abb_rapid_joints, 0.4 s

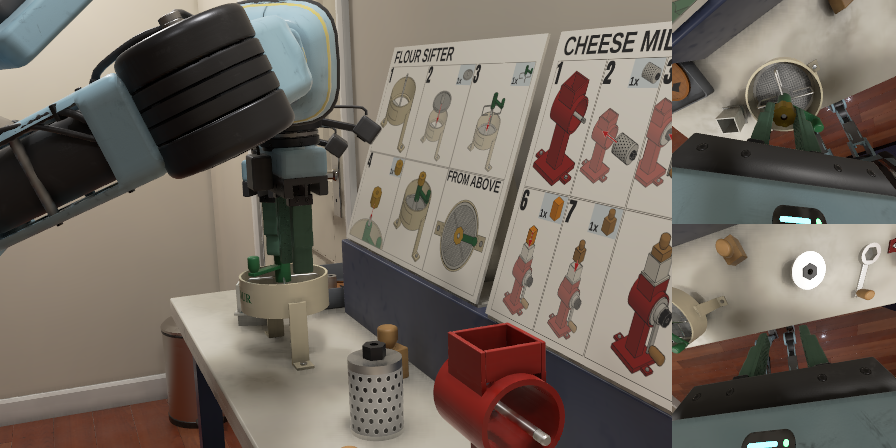R joints 146 40 -98 110 -67 91 -110, 452 -164 187, 0 1 -100, -2 -100 -1, 42. L joints 129 23 -86 94 -79 98 -150, 500 73 152, -1 1 -100, -67 -74 0, 27. Torso joints 383. Base. Camera 207 -1016 388, 32 93 -19, 94 -33 -5
T_ROB_R: MoveAbsJ [145.7,39.7,-98.3,109.7,-67.3,91.3,-110.1], vmax, fine, tool0;
T_ROB_R: g_MoveTo 42.4;
T_ROB_L: MoveAbsJ [129.4,22.6,-85.7,94.0,-79.3,98.1,-149.9], vmax, fine, tool0;
T_ROB_L: g_MoveTo 27.0;
Set_torso [382.7];
Set_base [0.0,0.0,0.0];

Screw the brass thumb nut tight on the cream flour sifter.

T_ROB_L: MoveAbsJ [129.0,22.6,-85.2,94.2,-79.9,98.5,-157.0], vmax, fine, tool0;
T_ROB_L: g_MoveTo 0.0;
Set_base [-0.2,0.0,0.0];
